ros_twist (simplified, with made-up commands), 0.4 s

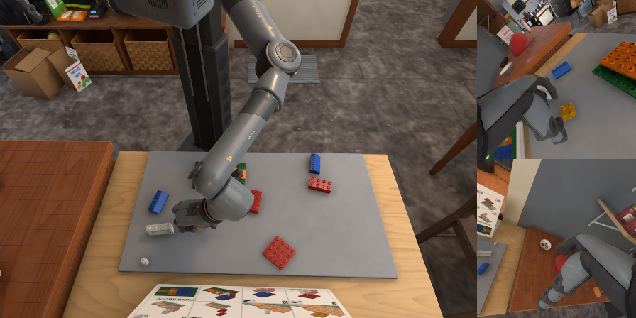R 526 43 475, 0 0 -100, 100 0 0, 96, tips 17 -13 122, 29 106 123, 6 107 125, -18 107 121. L 563 394 45, 1 0 -100, -30 96 0, 24, tips 17 -19 108, 26 -74 109, 6 -44 75, -13 -41 67. Base. Camera 768 633 743, -51 -27 -81, -45 89 -2

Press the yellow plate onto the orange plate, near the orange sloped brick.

right_twist: {linear: {x: 0.000, y: 0.000, z: 0.000}, angular: {x: 0.00, y: 0.00, z: 0.00}}
right_gripper: {position: 0.096}
right_thumb: {thumb_x: 0.000, thumb_y: 0.000, thumb_z: 0.000}
right_index: {index_x: 0.000, index_y: 0.000, index_z: 0.000}
right_middle: {middle_x: 0.000, middle_y: 0.000, middle_z: 0.000}
right_ring: {ring_x: 0.000, ring_y: 0.000, ring_z: 0.000}
left_twist: {linear: {x: -0.001, y: -0.002, z: -0.046}, angular: {x: 0.00, y: 0.00, z: 0.00}}
left_gripper: {position: 0.024}
left_thumb: {thumb_x: 0.000, thumb_y: 0.000, thumb_z: 0.000}
left_index: {index_x: 0.000, index_y: 0.000, index_z: 0.000}
left_middle: {middle_x: 0.000, middle_y: 0.000, middle_z: 0.000}
left_ring: {ring_x: 0.000, ring_y: 0.000, ring_z: 0.000}
cmd_vel: {linear: {x: 0.000, y: 0.000}, angular: {z: 0.000}}
